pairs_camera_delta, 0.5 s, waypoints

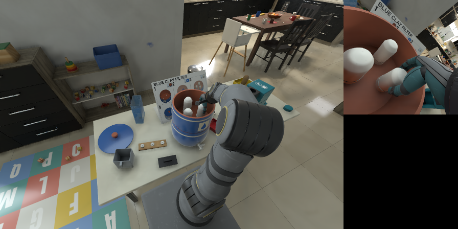R 170 -38 736, 1 68 74, -6 -73 68, 51, tips 13 7 105, 17 71 105, 4 71 105. Base. Head -25 48. Camera 780, 0 -67 -74

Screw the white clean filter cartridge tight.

position x=-1 y=-3 z=+0 rotation rx=+0.4 ry=-41.8 rz=-45.2 grip=-1 thumb thumb_x=+0 thumb_y=+0 thumb_z=+0 index index_x=+0 index_y=+0 index_z=+0 middle middle_x=+0 middle_y=+0 middle_z=+0 | base forward=+0 left=+0 turn_left=+0.0
